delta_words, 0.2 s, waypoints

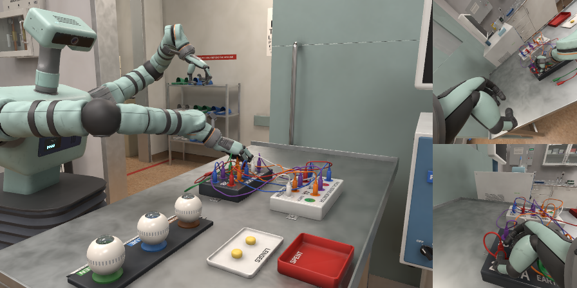R 84 278 1027, 42 74 52, 77 1 -64, 9, tips 14 24 91, 14 55 92, 5 37 61. L -61 54 1227, -1 100 0, -96 -1 29, 11, tips 14 -23 91, 14 -56 92, 5 -36 62. Base. Camera 1194, 0 21 98, 100 0 0

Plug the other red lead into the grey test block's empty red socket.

R left 8 up 25 near 10 tipaway 0 open 2t500499500i500501500m500500503 L left 1 open 1t499501500i500500500m500500499 B500500500
